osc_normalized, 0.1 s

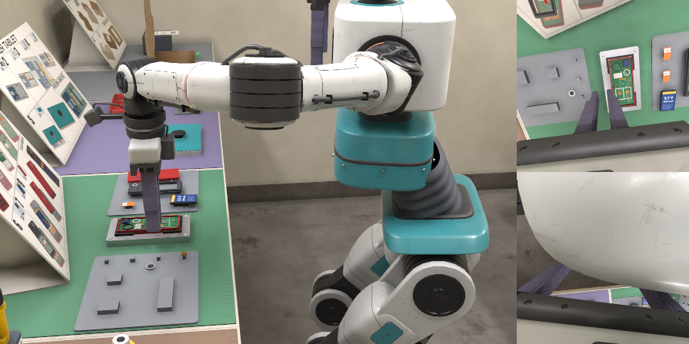R 185 -104 1059, 0 0 -100, 0 100 0, 128. L 437 316 854, 1 0 -100, 26 -97 0, 18. Base. Camera 88 1206 1371, 16 -90 -41, -99 -17 -1

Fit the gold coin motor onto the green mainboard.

[0.000, 0.000, 0.000, 0.000, 0.000, 0.000, -1.00, -0.104, 0.058, -0.014, 0.000, 0.000, 0.000, 0.71, 0.000, 0.000, 0.000]
